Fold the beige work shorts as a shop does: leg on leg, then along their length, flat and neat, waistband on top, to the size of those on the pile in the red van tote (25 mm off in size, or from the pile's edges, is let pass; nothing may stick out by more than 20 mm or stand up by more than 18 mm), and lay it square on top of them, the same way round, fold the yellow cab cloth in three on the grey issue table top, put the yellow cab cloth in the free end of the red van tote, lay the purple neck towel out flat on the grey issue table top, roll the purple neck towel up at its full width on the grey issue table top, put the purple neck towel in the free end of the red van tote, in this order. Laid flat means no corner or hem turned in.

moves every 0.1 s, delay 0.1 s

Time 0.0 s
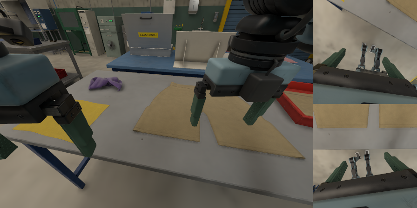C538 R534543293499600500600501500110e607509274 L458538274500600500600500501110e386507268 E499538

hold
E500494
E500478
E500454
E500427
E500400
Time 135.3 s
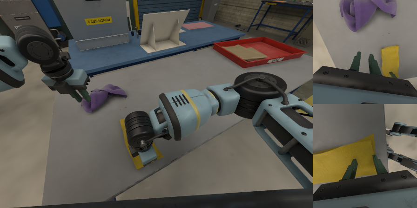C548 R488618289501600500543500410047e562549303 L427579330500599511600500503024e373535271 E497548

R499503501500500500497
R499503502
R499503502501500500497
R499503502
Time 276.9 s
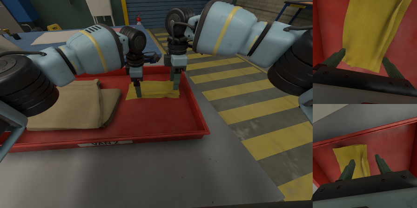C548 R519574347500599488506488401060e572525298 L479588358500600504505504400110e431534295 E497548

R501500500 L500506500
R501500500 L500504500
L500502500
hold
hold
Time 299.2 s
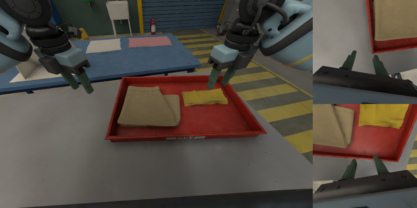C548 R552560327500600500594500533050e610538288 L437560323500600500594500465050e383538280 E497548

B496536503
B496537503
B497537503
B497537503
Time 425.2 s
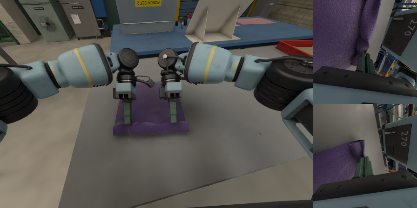C548 R514582306503564423502423436003e572537300 L474582304503564423502423436003e417538294 E497548

R500505509e491498501 L500505509
R500505508e491496501 L500505508
R499504506e493496500 L499505506
R500504505e495498500 L499505505
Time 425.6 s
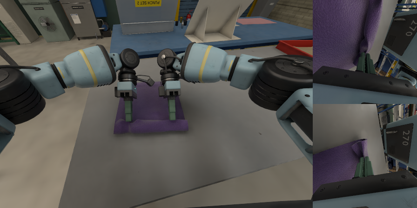C548 R514584309503564423502423436003e568537300 L474584308503564423502423436003e421540294 E497548

Re497498500
R500501501
hold
hold
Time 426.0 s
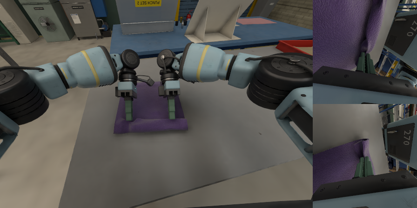C548 R514585311503564423502423436003e567536300 L473585309503564423502423436003e422540295 E497548

R500502501 L500502502
R500504503 L500504503
R500505504 L500505504
R500505505 L500506504
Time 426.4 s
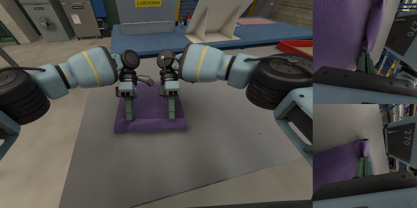C548 R514586311503564423502423436003e566537300 L474586310503564423502423436003e422541295 E497548

R500505505 L500506504
R500505504 L499505504
hold
hold
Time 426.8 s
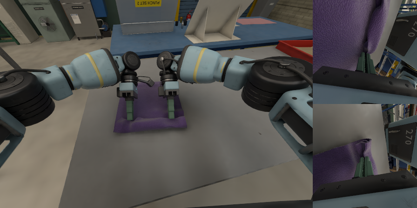C548 R514588313503564423502423436004e564539301 L474588312503564423502423437004e424542295 E497548

hold
R500500500500500500517 L500501499500500501516
R500500499 L500500499
R500499498 L500499498
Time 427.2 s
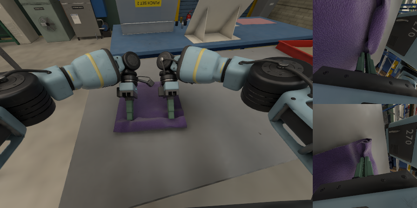C548 R514588313503564423502423437008e564539301 L473588312503563423502423437012e425542295 E497548

R500499499 L500499499501500500500
R500499499 L500499500
R500499500 L500499501
R499499504 L500498504e504495501
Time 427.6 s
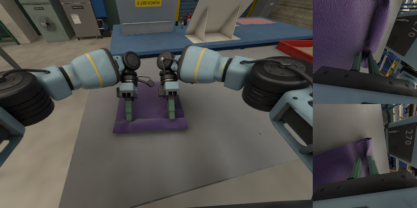C548 R514588313503563423502423437021e565538300 L473588311503564423502423436020e424542295 E497548

R499499508 L500498507e508492501
R499499511 L500499511e514490502
R500498513501500500500e486495500 L499499513e517488501
R500496513502500500500e486491499 L499496514502500500500e514488501
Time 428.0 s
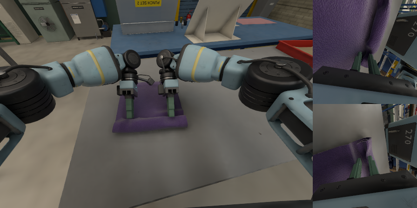C548 R513587316503564423502423436021e562539301 L473587314503564423502423436020e427539295 E497548

R500492513504500500500e490489499 L499492513505500500500e509487501
R499491509505500500500e497490499 L499491509506500500500
R499489507506500500500e501487499 L500489506506500501500
R500489504507500500500 L500488504507500501500
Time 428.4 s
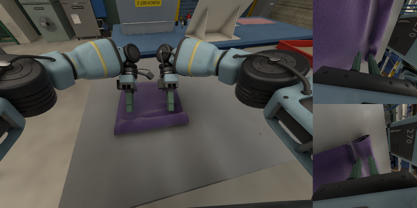C548 R513584320503567426502426433021e558534300 L473584319503568426502426432020e431534296 E497548

R500487502509500501500 L500487503509500500500
R501486500510500501500 L500486500509500500500
R500485499509500501500 L500485499508500500500
R500490499505500500500 L500490499505500500500
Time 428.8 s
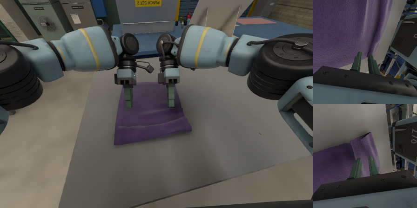C548 R513579322502576435503435424021e563527300 L473579320502576435503435424020e427527295 E497548

hold
R500501500500500500500
L500500500500500500500
L500500500
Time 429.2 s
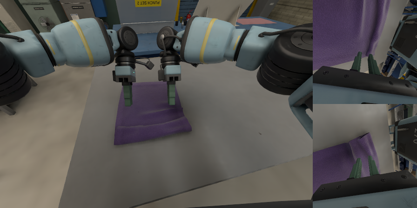C548 R513576321502579439503439421021e565524299 L473576320502579439503439421020e425524294 E497548

R500499499501500500540 L500500499501500500540
R501499497503500500540 L501500496503500500540
R501499494506500500540 L502499492506500501540
R502499490508500501531 L503499488508500501532e485484493
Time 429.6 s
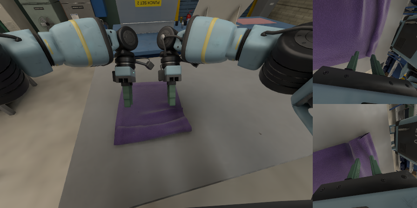C548 R513576321502580440503440420036e566523299 L473576319502580440503440420042e424523293 E497548

R502499488510500501500 L503499486510500500500
R503500488512500501500 L503500484511500500500
R502500488514500501500 L503500484513500500500
R503500487514500501500 L504500483514500500500
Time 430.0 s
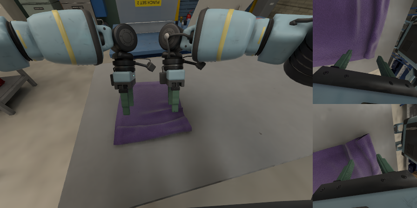C548 R514576316502588453503453412067e575517296 L475576313502588452503452412074e416516290 E497548

R503500487515500501500e519479489 L504500483514500500500
R502501487515500501500 L504500483515500501500
R501501487515500501500 L503501483515500501500
R501505488515500501500 L503504484515500501500
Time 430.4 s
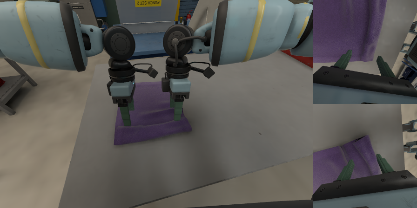C548 R515576311501597474504474404067e583509292 L476576306501596473504473404074e409510286 E497548

R501509489515500501500 L503508484514500501500
R501514490514500501500e508497496 L503513486514500501500e495498497
R501516493512500501500e508506500 L502516489513500500500
R500519496508500501500 L502519494509501500500
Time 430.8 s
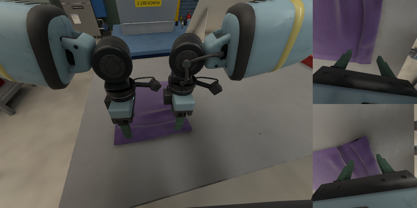C548 R515580306500600496504496400067e587505289 L478580299499600495504495400074e407506283 E497548

R500521498504500500500 L501521497505501500500
R500521499 L500523499
R500519500 L499521499
R500512500 L500513500
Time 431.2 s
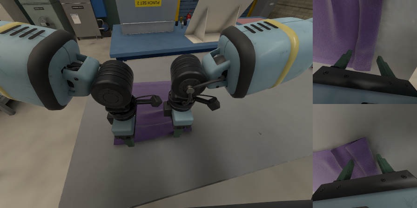C548 R515588305500600504503504400067e588509290 L478588298500600504503504400074e407508284 E497548

hold
L500500500
R500501500
R500501500500500500482 L500500500500500500479
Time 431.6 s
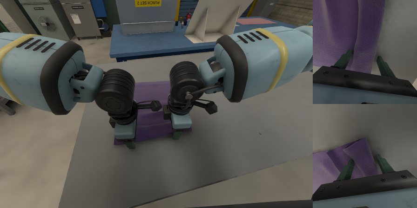C548 R515591305500600504503504400067e587510291 L478592298500600504503504400074e407510285 E497548

R500501498 L500500499
R501500496501500500500 L500500498501500500500
R501500496 L500500498
R500501496501500500500 L500500498501500500500
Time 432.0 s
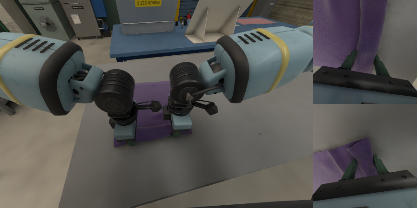C548 R515591304500600505503505400049e587510291 L478592297500600505503505400053e407510285 E497548

R500501497
hold
hold
hold
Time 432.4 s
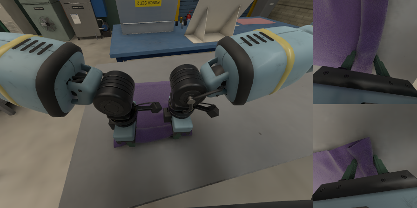C548 R515591303500600506503506400049e587509291 L478592297500600506503506400053e407510285 E497548

R500500499501500500490 L500500498501500500490
R500501497502500500490 L500500497503500500490
R500501495502500501490 L500500497503500500490
R500500496502500501500 L500500497502500500490
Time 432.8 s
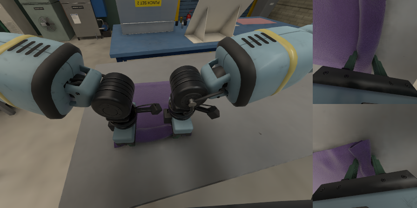C548 R515591302500600508503508400034e587509291 L478592296500600509503509400043e407509285 E497548

R501501498
R500501499 L500501499
hold
hold
R500500500500500500520 L500499499500500500518
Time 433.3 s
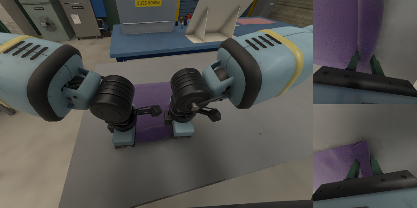C548 R515591301499599510503510401032e588509290 L478592295500600510503510401034e407509285 E497548

R500498500 L500498499
R500497501 L500496499e502494498
R500495501 L500494499
R500492500 L500492499
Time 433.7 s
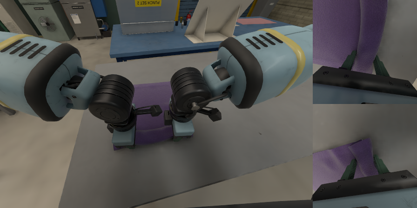C548 R516591301499599510503510401052e588508290 L478591295500600510504510401052e408508284 E497548

R501490500 L499490499
R501488499 L498488499
R502488499 L498488498e494500497
R502489499 L498489497501500501500e494504499
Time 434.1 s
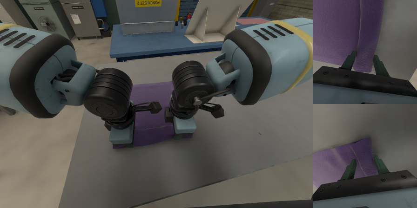C548 R516587301499599510503510401052e589507289 L478587294500600510503510401052e406505283 E497548

R503491498501500500500 L497491497e493504499
R504492496e507502498 L495493496501500500500
R505494496501500500500e509505499 L494495495501500500500
R504498497501500500500e505505500 L495497496501500500500
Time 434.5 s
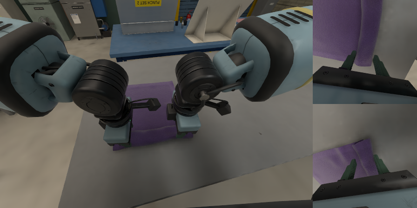C548 R517582300499599511503511401052e591505287 L476582293499599511503511401052e403506282 E497548

hold
R500500500
hold
hold
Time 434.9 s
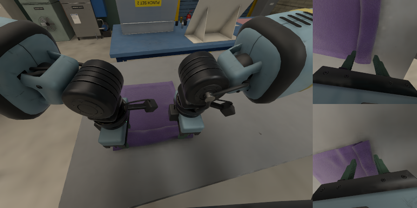C548 R518582299499599512503512401052e593507287 L475582292500599512503512401052e402505281 E497548

hold
R500501498500498500489 L501501499500499500490
R501503495500497500500 L501503497500497500500
R501505494500497500500 L500505496501496500500
R501506494501496500500 L500507496501496500500
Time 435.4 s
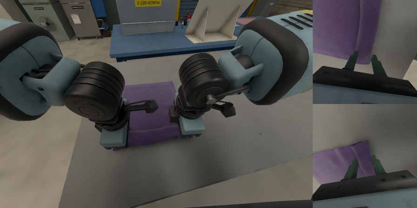C548 R518582298499599512506512401041e593507287 L475583291499599512506512401042e403505281 E497548

R501508494501495500500 L500509497500496500500
R501510496500496500500 L500510498500496500500
R500512499500497500500 L500512499500497500500
R500513501 L500513500
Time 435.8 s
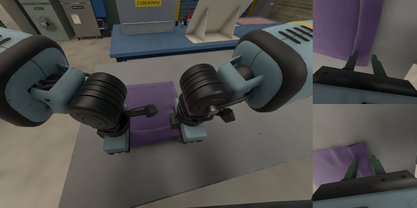C548 R519586296498599513512513402041e593508288 L475586290498599513512513402042e404507282 E497548

R500513501 L500512501
R500511502 L500510501
L500506501
R500503501
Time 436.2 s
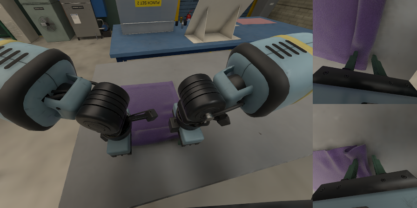C548 R519591297498599513513513402041e593511290 L475591290498599513513513402042e404509284 E497548

hold
hold
R500502501500500500460 L499502501500500500460
L499502501501500500500
R500502501501500500500 L500502501501500500500
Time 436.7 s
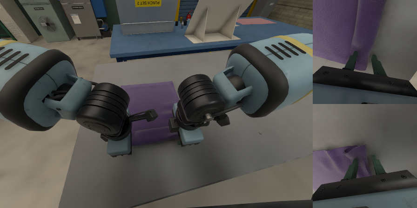C548 R518591297498599514513514402041e593512290 L475591291498599513513514402041e404510284 E497548

R500502500501501500500 L500502500501500500500
R501502500501501500500 L499502501502500501500
R500502501502500500500 L499503502502500501500
R500502502502500500500e498495499 L499503502502500501500
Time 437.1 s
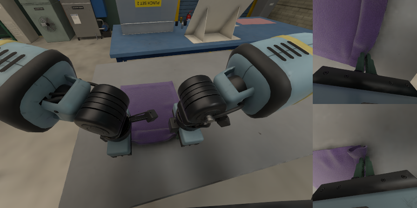C548 R518590297498599516512516402006e593511290 L475590291498599517513517402006e405509284 E497548

R500502501502500500500e498495499
R500502501e499499500 L499503501501500500500
R500502501501500500500 L499503501501500500500
hold
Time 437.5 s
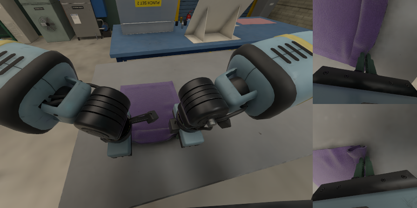C548 R518590298497598519513520403006e592510289 L475590291498598519512519403006e406508284 E497548

hold
R500500501497500499500 L499500501497500500500
R500498501494500499500 L499498502494500499500
R500496501491500499500 L499496502491500499500e494501498
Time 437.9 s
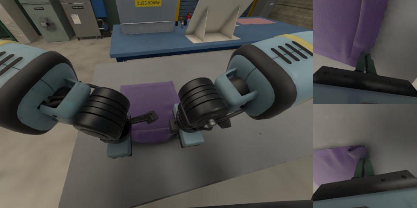C548 R518590298498598519513519403005e592510289 L475590291498598519512519403006e405508284 E497548

R500494502489500499500 L499495502489500499500
R500494502487500498500 L500494502487500498500
R500495502486500498500 L500495503486500498500
R499495503486500498500 L499495504486500498500
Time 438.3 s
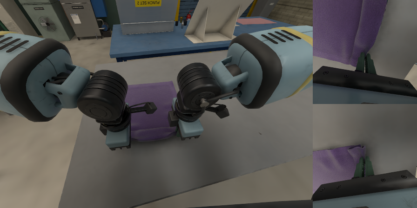C548 R518588298499600503513503401005e592511290 L475588292500600503512503401005e403510283 E497548

R500496503486500497500 L500496504486500498500
R499496504486500497500 L500496505486500498500
R499497504487500498500 L499497505487500498500
R499498504490500499500 L499498504490500499500e502506503
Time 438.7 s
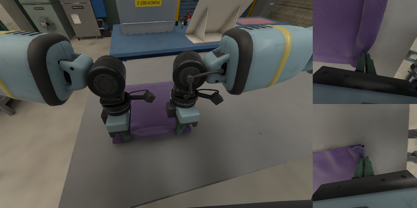C548 R518586299503598482513482402005e590515292 L475586293502598482512482402005e401515285 E497548

R500499503492500499500 L500499503492499499500e502503502
hold
L500500501498500500500
hold
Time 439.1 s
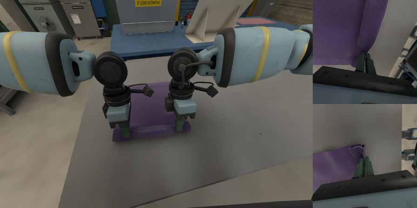C548 R518585300504596471513470405005e588517293 L475585295504596471512471405005e402517285 E497548

hold
R500500502497500499500 L500501501497500500500
R499500504494500499500 L499500503494500499500
R499500505491500499500 L499500505491500499500
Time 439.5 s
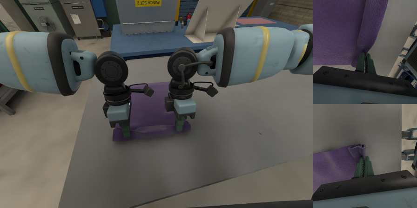C548 R518585301504595470512469406005e588518294 L475585295504595469512469406005e403518286 E497548

R499499506489501498500 L499499507490500498500
R499499507487501498500 L499499507488500498500
R499499508486500498500e484509506 L499499508486500498500
R499499509486500498500 L499499509486500499500
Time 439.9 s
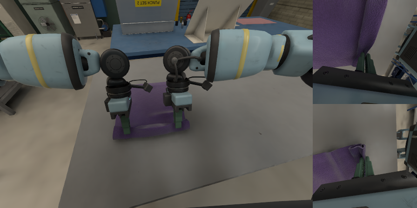C548 R518585303505589455511455411005e583522296 L474585298506589456511455411005e404522288 E497548

R498499510487500498500 L499499509486500499500
R499500510487500497500 L499500509487500498500
R499501510488500498500 L499501510488500498500
R498502509489500498500 L499502510489500499500
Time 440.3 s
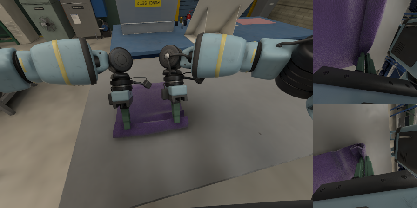C548 R517584308508578438510438422005e575527299 L474585302508578438510437423005e409529291 E497548

R498502509490500498500 L499503508490500499500
R499502507491500498500 L499502507492500499500e511509504
R499502506493500499500 L499501506493500499500e509505502
L500501503
